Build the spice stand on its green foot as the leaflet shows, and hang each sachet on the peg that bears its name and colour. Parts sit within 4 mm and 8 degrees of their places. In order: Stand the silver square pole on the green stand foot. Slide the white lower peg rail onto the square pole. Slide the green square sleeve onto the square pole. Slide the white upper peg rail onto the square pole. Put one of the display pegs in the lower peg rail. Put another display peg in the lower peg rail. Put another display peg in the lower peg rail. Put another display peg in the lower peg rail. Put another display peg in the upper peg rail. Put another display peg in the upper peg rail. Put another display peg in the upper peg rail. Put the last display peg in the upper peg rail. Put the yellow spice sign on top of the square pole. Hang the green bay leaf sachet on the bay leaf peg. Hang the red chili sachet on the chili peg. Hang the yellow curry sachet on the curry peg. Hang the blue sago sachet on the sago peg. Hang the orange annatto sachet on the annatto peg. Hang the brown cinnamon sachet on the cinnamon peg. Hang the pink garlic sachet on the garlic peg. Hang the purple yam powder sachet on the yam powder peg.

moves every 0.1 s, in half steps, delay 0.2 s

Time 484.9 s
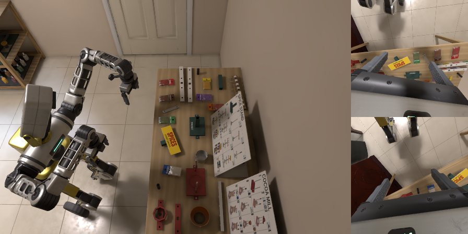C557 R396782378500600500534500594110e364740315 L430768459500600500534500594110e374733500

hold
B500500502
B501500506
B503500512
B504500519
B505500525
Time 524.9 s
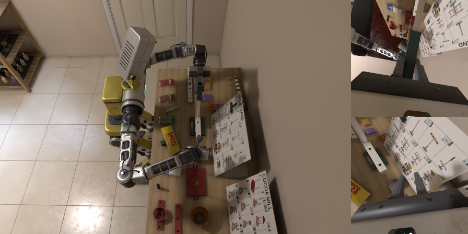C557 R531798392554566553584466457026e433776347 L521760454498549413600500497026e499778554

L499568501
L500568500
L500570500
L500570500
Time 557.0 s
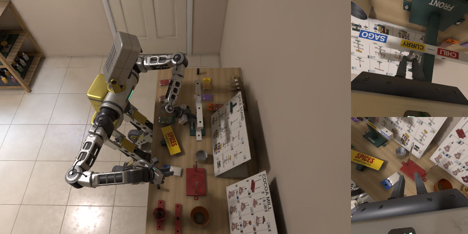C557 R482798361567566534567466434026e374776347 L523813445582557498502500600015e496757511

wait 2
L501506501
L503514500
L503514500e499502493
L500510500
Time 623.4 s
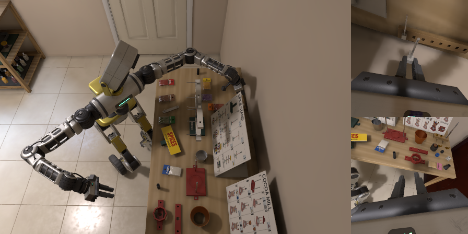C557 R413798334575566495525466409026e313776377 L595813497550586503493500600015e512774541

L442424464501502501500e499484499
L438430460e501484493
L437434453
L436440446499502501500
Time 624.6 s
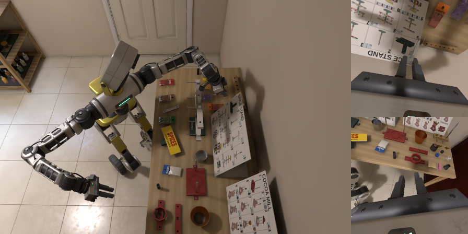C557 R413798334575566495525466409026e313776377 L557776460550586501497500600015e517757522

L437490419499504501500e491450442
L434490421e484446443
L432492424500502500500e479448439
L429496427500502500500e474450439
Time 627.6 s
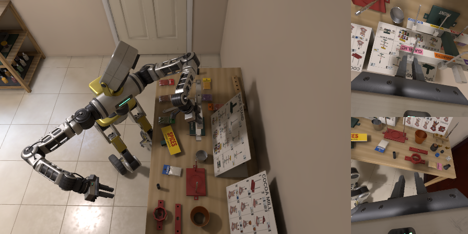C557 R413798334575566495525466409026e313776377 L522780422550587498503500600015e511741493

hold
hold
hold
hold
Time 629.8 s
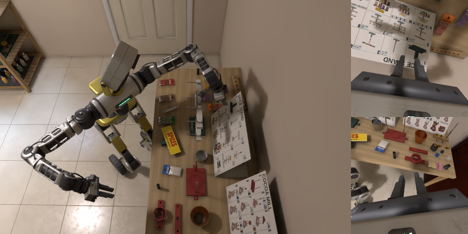C557 R413798334575566495525465409026e313776377 L560776452542591499500501600026e514748517

L580494559500498503500e503504500
L578510563500498506500e504510499
L573524566
L566538564500498503500
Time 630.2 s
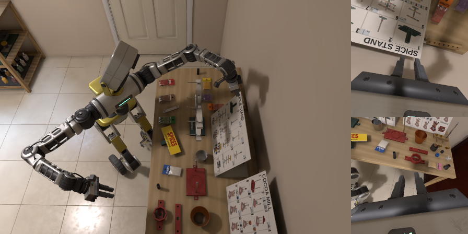C557 R413798334575566495525465409026e313776377 L578775466538593500498501600026e514749519

L559552563501498504500
L549564559501498504500
L540574556500498506500
L535580550500498506500
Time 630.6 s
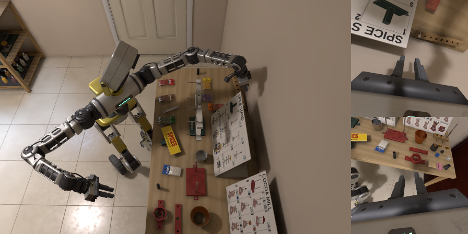C557 R413798334575566495525466409026e313776377 L593786481534594501496500600026e517755519

L529586544500496503500
L522592534500498503500
L517596526500498506500
L513600513500498506500
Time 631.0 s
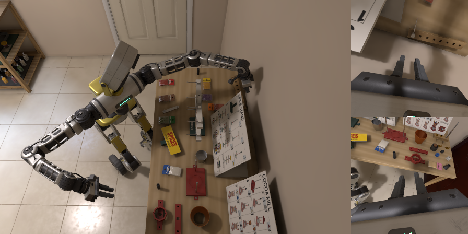C557 R413798334575566495525466409026e313776377 L599803491531595501494500600026e518761521

L507600504501498504500
L501592496500498503500e504530490
L497580491e506522492
L496556490
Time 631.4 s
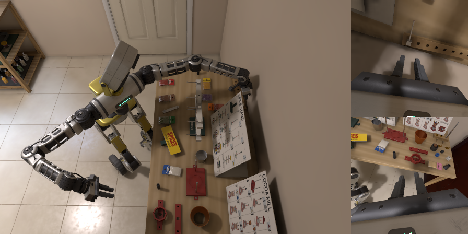C557 R413798334575566495525466409026e313776377 L601828493526596502493500600026e520771519

L496534493
L499514496
hold
hold
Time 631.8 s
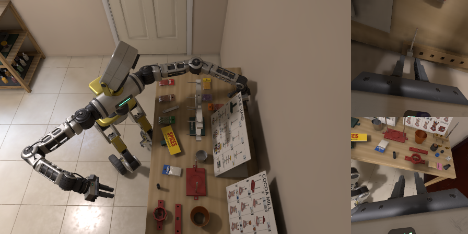C557 R413798334575566495525466409026e313776377 L601836491526596502492500600026e520774518

hold
L500500500
L500504500
L500510500
L499518499
L499528499501502501500
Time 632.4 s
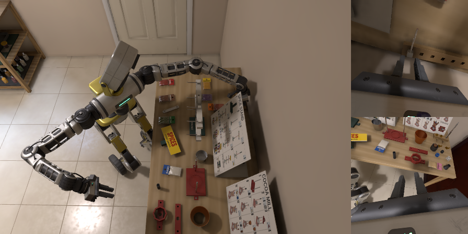C557 R413798334575566495525466409026e313776377 L601837491527596502492500600026e520775518

L500528500
L500522500
L500512500
L500506500
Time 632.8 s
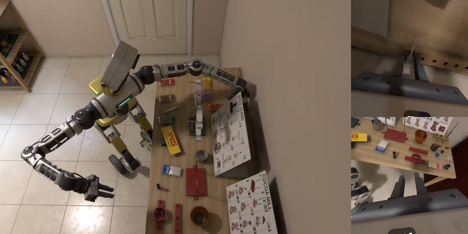C557 R413798334575566495525466409026e313776377 L601843491526597502493499600026e520777517

hold
hold
L499500499500500500474
hold
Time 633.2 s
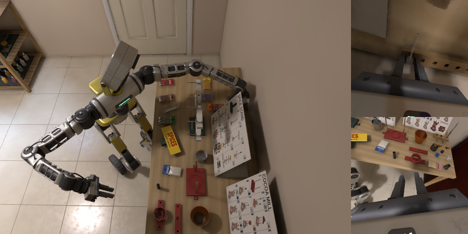C557 R413798334575566495525466409026e313776377 L601844491526597502493500600026e520778517

hold
hold
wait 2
L501486501
L500470500
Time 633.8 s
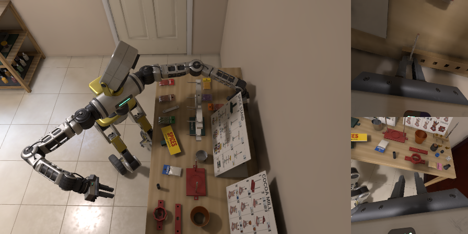C557 R413798334575566495525466409026e313776377 L600844491526597502493500600015e520777517

L496446501497500500500
L493424504496500499500
L483410508493502496500
L474404511489504494500
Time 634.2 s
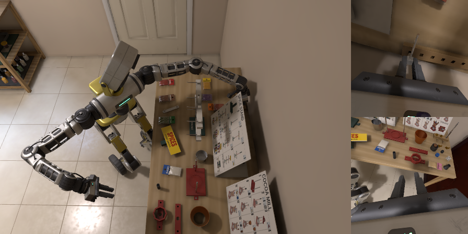C557 R413798334575566495525466409026e313776377 L600835491526596501493501600015e520775519

L469402517486504494500e475476569
L466404517486504494500e474480562
L464404515486504494500
L462404512486504494500
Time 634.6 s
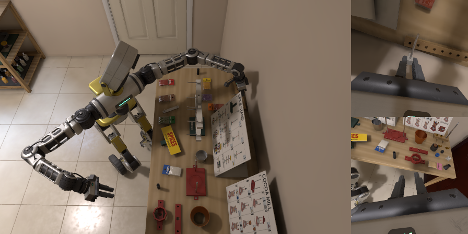C557 R413798334575566495525466409026e313776377 L594813494531595492496510599015e515769533

L459406504486504494500
L455408494486504494500
L452412480486504494500
L447418465486504494500
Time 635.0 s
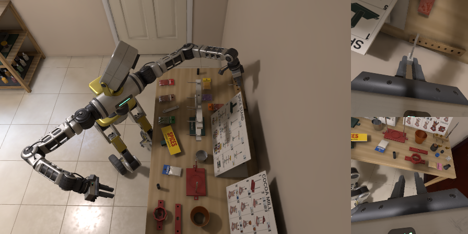C557 R413798334575566495525466409026e313776377 L584789496536591479501522598015e509768545

L444428448486504494500
L443438436486504494500
L443450424486504494500
L444458417486504494500
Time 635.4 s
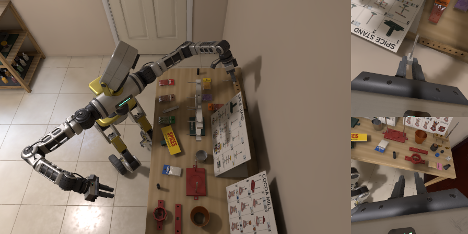C557 R413798334575566495525466409026e313776377 L571773485540586468505532594015e509767545

L443462416486504494500e503480489
L440462416486504494500e503474486
L439460420487504493500
L436462423489504494500
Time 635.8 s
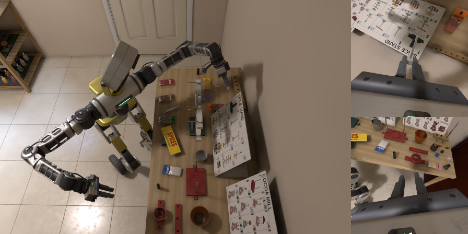C557 R413798334575566495525465409026e313776377 L559764467543580459509542590015e510762542

L433460429492502497500
L431460433
L436462440e502452459
L441464448
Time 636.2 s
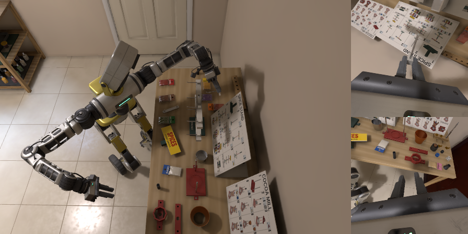C557 R413798334575566495525465409026e313776377 L544755451545576453512547588015e512755535

L455474466
L473486478
L489494491
hold
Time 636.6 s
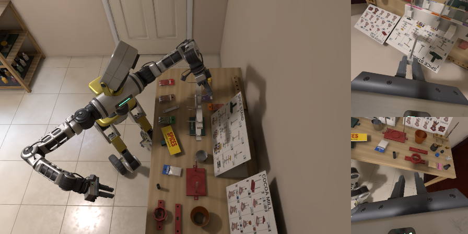C557 R413798334575566495525466409026e313776377 L534749442545576453512547588015e511747528

hold
hold
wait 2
B491500500
B477500500
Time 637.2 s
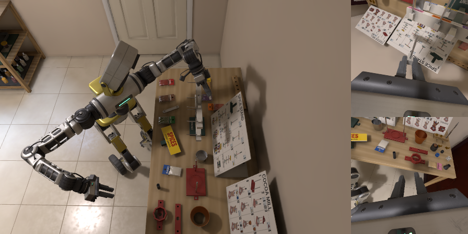C557 R413798334575566495525466409026e313776377 L533749442544576453512547588015e511747528

B462500500
B451500500
B446500501
B446500501
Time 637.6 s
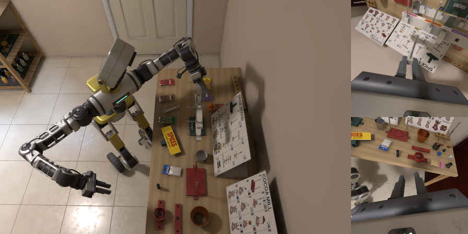C557 R405798343575566496525466409026e302776387 L525749450544577453512546588015e501747538

B452500500
B463500500
B478500500
B494500502
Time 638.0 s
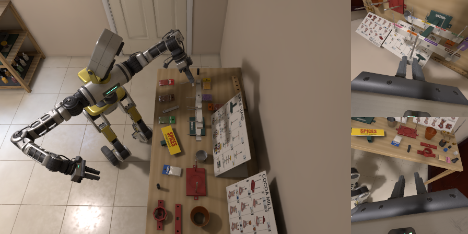C557 R390798358575566495525465409026e290776400 L511749466545576453512547588015e489747551

B504500510
B508500523
L501500501 B510500538
R501500501 B512501551
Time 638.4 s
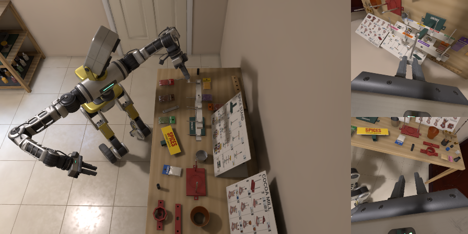C557 R390798361575566497527466410026e291776400 L508749472546577455510547588015e484747558

R503500500 L501500501 B515501561
R504500501 B516501567
B517501570
L499500501 B517501570
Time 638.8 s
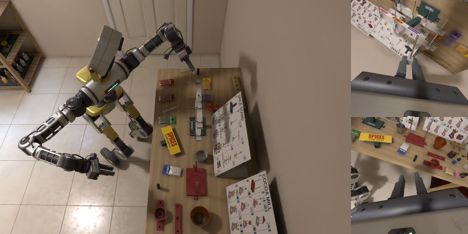C557 R418798363575566510541466416026e316776383 L516749491552576462495547588015e477747573

B516501567
L500500500 B515501561
B513501551
R499500499 B510501539
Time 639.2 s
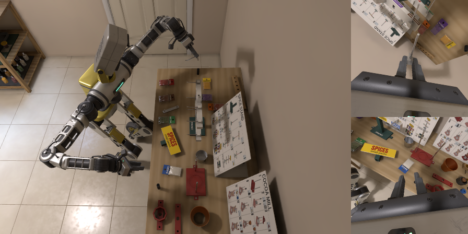C557 R453798371571566525558466426026e348776369 L521749517559576474477547585015e466747589

B506500525
L500500497 B502500511
R497500497
hold
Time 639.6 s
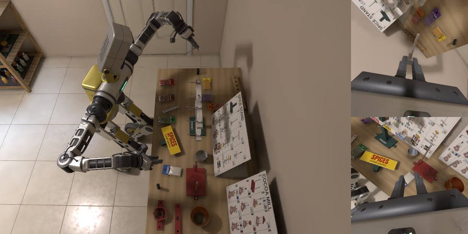C557 R469798378568566533566466433026e361776366 L522749531561576481468547582015e461747595

hold
R500500500
hold
hold
L500504489501502501500
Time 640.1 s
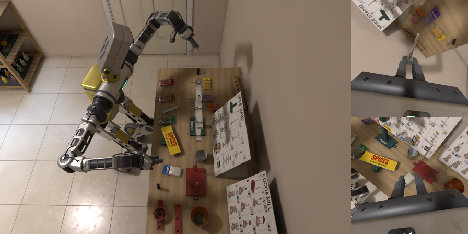C557 R469798377568566533566466433026e361776366 L522749530562576481468547582015e461747594

L503510475506504503500
L505516453511508506500
L505524434515512510500
L505532417520516512500
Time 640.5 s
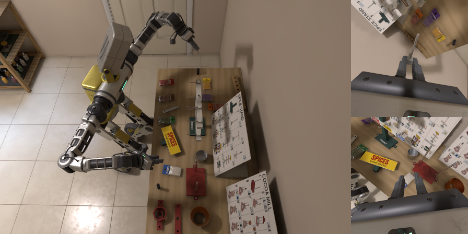C557 R469798378568566533566465433026e361776366 L522750526560578482469544584015e462746593

L507534410520518512500
L505536408518518513500e533472417
L502540408520518514500
L501538407518520513500
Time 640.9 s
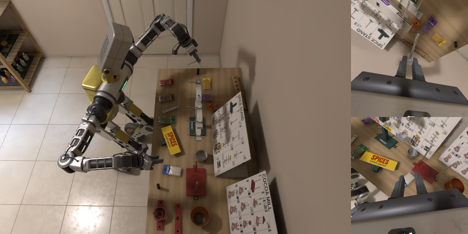C557 R469798377568566532566465433026e361776366 L524759505548587488477526594015e472739574

L501538407517520514500
L498534407515520516500
L497532408515520516500
L497532417514518514500e505504400
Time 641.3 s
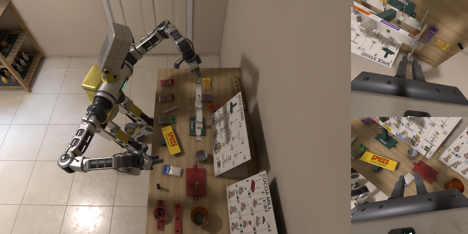C557 R469798377568566532566465433026e361776366 L524767485536593494490510599015e478738552

L497530428511516511500
L496524450507512507500
L497518472504506504500
L499508487503502503500
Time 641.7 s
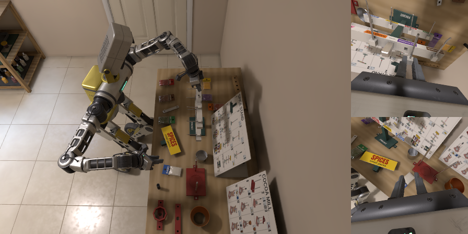C557 R469798377568566533566466433026e361776366 L523773469527596499502501600015e479740533

hold
hold
hold
L500502500497502500500
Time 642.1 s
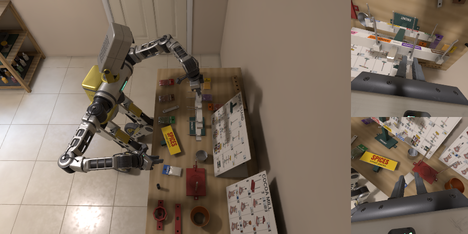C557 R469798377568566533566466433026e361776366 L523775467526597500503499600015e479741530

L499504501
L500508503
L500510500
L500512500
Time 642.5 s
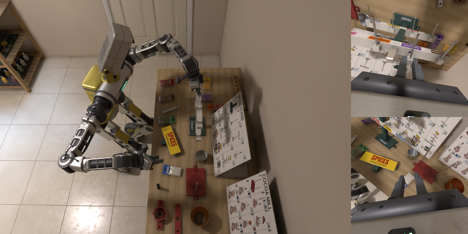C557 R469798377568566533566466433026e361776366 L523776467526597498504501600015e480741532

L500514500
hold
hold
L500500500
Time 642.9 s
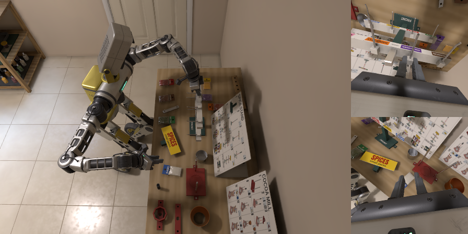C557 R469798377568566533566466433026e361776366 L523778467526597498504501600015e480742533

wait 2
L500506500
L500514500
L500514500
L500510500500498500500
L500506500
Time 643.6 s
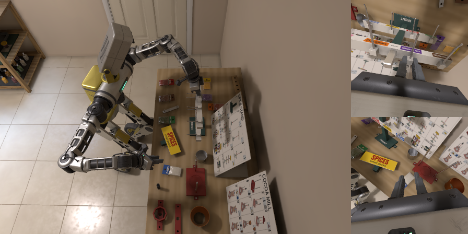C557 R469798377568566533566466433026e361776366 L523780467526597498503501600015e481743533

L500504500500500500511
hold
hold
hold
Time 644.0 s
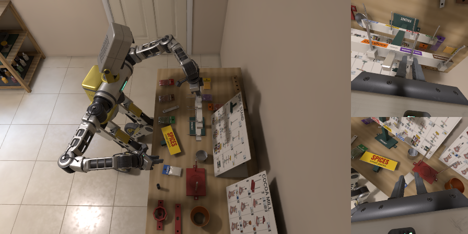C557 R469798377568566533566466433026e361776366 L523781467526597499503501600023e481743533

hold
hold
R494504506500502506512 L497488500
R486510514498504510500 L493472501
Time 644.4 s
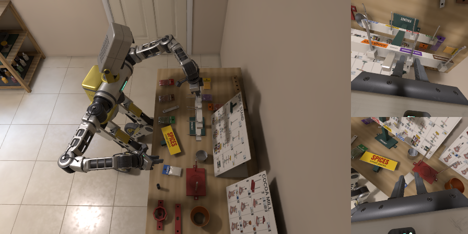C557 R469798377568566533566466433026e361776366 L523781467526597499503501600026e481743533

R477518528500506517500 L484448501
R467528541500510525500 L479428501e478464488
R464534549497512531500 L477414505e473458487
R463538553497514534500 L474408511e470460490
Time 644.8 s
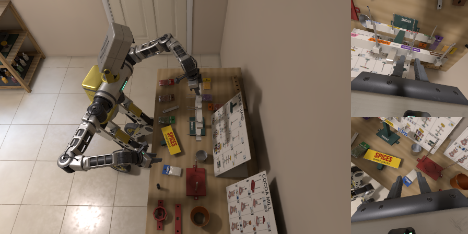C557 R464802383560574529566474430038e360776366 L520770468526597498503501600026e478738532

R470542558497514534500 L476422521e476466504
R478544558497516534500 L483446531499500496500
R489544558494516534500 L494482542497500491500
R497546557494516534500 L501516552497502491500
